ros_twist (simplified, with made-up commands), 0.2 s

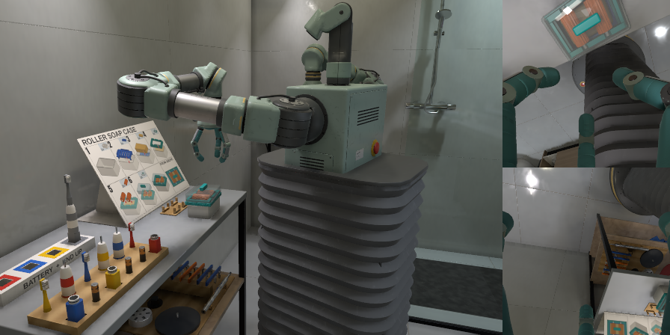R 289 -348 273, 0 0 -100, 0 100 0, 142, tips 0 -82 147, 71 41 147, -71 41 147. L 369 126 202, 0 1 -100, 42 -91 -1, 59, tips 0 38 146, 33 -19 147, -33 -19 146. Base. Camera -430 970 475, 59 -77 -26, -79 -61 0

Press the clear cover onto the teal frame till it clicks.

right_twist: {linear: {x: 0.000, y: 0.000, z: 0.000}, angular: {x: 0.00, y: 0.00, z: 0.00}}
right_gripper: {position: 0.142}
right_thumb: {thumb_x: 0.000, thumb_y: 0.000, thumb_z: 0.000}
right_index: {index_x: 0.000, index_y: 0.000, index_z: 0.000}
right_middle: {middle_x: 0.000, middle_y: 0.000, middle_z: 0.000}
left_twist: {linear: {x: -0.015, y: 0.006, z: 0.020}, angular: {x: 0.00, y: 0.00, z: 0.00}}
left_gripper: {position: 0.059}
left_thumb: {thumb_x: 0.000, thumb_y: 0.000, thumb_z: 0.000}
left_index: {index_x: 0.000, index_y: 0.000, index_z: 0.000}
left_middle: {middle_x: 0.000, middle_y: 0.000, middle_z: 0.000}
cmd_vel: {linear: {x: 0.000, y: 0.000}, angular: {z: 0.00}}
